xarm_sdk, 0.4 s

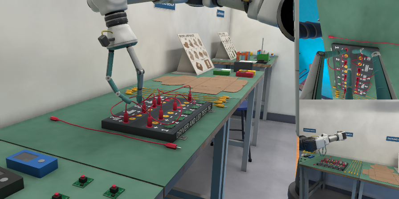R 469 -63 910, -23 -6 -97, 86 -49 -17, 24, tips 0 -18 200, 15 9 199, -16 9 200. Base. Camera 96 605 1102, 43 -87 -25, -90 -44 1
arm.set_servo_cartesian([468.7, -63.3, 910.4, -170.1, 9.2, 61.8])
arm.set_gripper_position(115)
arm.move_thumb(0.0, -18.2, 199.6)
arm.move_index(15.4, 9.2, 199.4)
arm.move_middle(-15.9, 9.3, 199.7)
base.move(0.0, 0.0, 0.0)

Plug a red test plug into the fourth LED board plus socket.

arm.set_servo_cartesian([427.1, -42.7, 895.9, -157.9, 11.6, 79.6])
arm.set_gripper_position(116)
arm.move_thumb(0.0, -18.3, 199.9)
arm.move_index(16.1, 9.2, 199.7)
arm.move_middle(-15.8, 9.4, 199.5)
base.move(0.2, 0.0, 0.0)
